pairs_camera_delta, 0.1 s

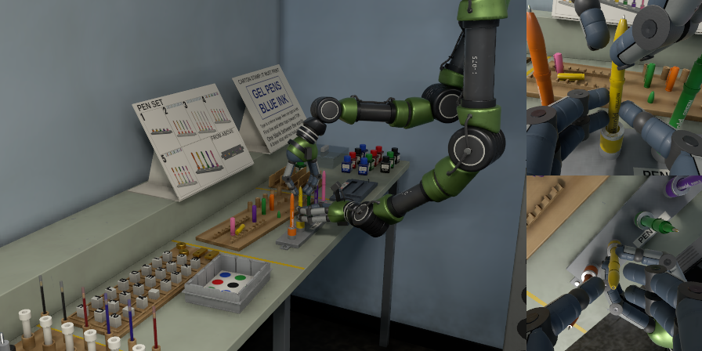R 108 40 1721, 0 95 31, 92 -12 37, 17, tips 0 -17 146, 12 17 146, -12 16 147. L 114 102 1743, -88 3 47, 45 -27 85, 7, tips 0 12 146, 12 -12 146, -12 -11 146. Base. Camera 1545, 0 -95 -30

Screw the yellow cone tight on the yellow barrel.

R: position x=+2 y=+1 z=+0 rotation rx=+0.3 ry=-16.1 rz=-5.5 grip=-1 thumb thumb_x=+0 thumb_y=+0 thumb_z=+0 index index_x=+0 index_y=+0 index_z=+0 middle middle_x=+0 middle_y=+0 middle_z=+0 | L: position x=+0 y=+0 z=+0 grip=-7 thumb thumb_x=+0 thumb_y=-4 thumb_z=-1 index index_x=+0 index_y=+4 index_z=-1 middle middle_x=+0 middle_y=+3 middle_z=-1 | base forward=+0 left=+0 turn_left=+0.0
